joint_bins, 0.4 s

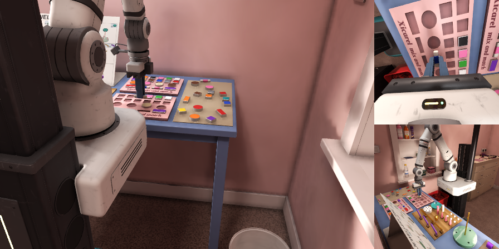R joints 1 29 133 0 18 91, 434 -5 839, 0 0 -100, 100 -4 0, 11. Torso joints 500. Base. Camera -483 -346 1229, 87 16 -47, 20 -98 2

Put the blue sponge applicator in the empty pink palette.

113 125 148 128 111 125 20 128 128 128 128
